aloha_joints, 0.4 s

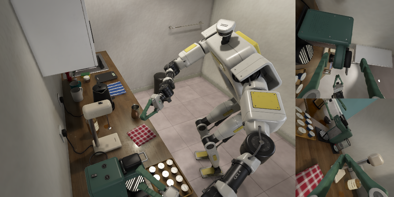R joints 90 -5 -78 80 3 -34 -14, 668 304 195, 64 75 -18, 37 -10 92, 0. L joints 80 68 -53 42 -11 71 -24, 692 677 211, 76 -65 0, 0 0 100, 110. Torso joints 387. Camera 672 1064 916, -3 -79 -61, -100 6 -2
[1.395, 1.193, -0.925, 0.727, -0.187, 1.247, -0.425, 0.89, 1.567, -0.090, -1.357, 1.397, 0.046, -0.601, -0.250, 0.00, 0.387]

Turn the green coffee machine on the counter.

[1.465, 1.140, -0.982, 0.720, -0.190, 1.193, -0.429, 0.89, 1.567, -0.089, -1.357, 1.397, 0.046, -0.601, -0.250, 0.00, 0.387]
